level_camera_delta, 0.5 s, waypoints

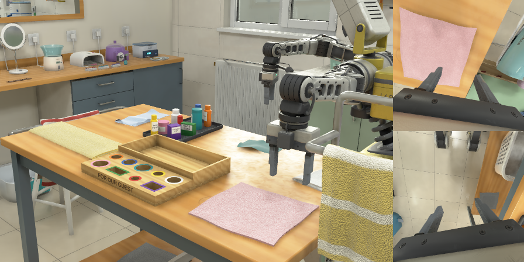R 311 470 1897, 0 100 -1, -38 -1 -93, 75. L 223 429 999, 0 100 0, 79 0 -61, 74. Base. Camera 553, 0 31 95, 100 -1 0

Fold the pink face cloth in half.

R500500500 L497570502500500500507 B500500500
